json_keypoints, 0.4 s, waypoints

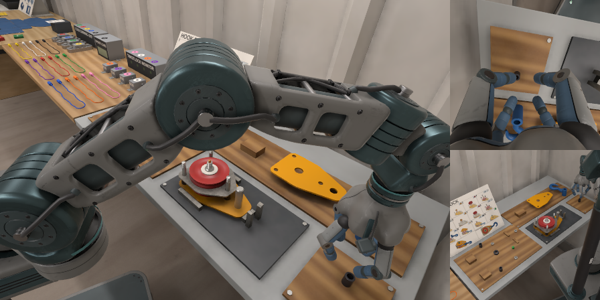R 614 -321 93, -1 1 -100, 30 95 1, 54, tips 0 -37 158, 36 0 158, 0 36 157, -36 0 158. Base. Camera 252 -461 540, 38 70 -60, 90 -44 5
{"arm": {"points": [615.1, -322.1, 213.0, 603.1, -356.2, 92.7, 625.5, -286.0, 93.2], "thumb": [0.0, -36.8, 157.9], "index": [36.2, 0.0, 157.6], "middle": [0.0, 35.8, 157.2], "ring": [-36.5, 0.0, 157.7]}, "base": [0.0, 0.0, 0.000]}

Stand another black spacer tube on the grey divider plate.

{"arm": {"points": [624.3, -340.9, 197.4, 612.0, -376.0, 77.5, 636.3, -306.6, 77.2], "thumb": [0.0, -36.3, 157.4], "index": [36.1, 0.0, 157.6], "middle": [0.0, 35.5, 157.2], "ring": [-36.8, 0.0, 157.8]}}
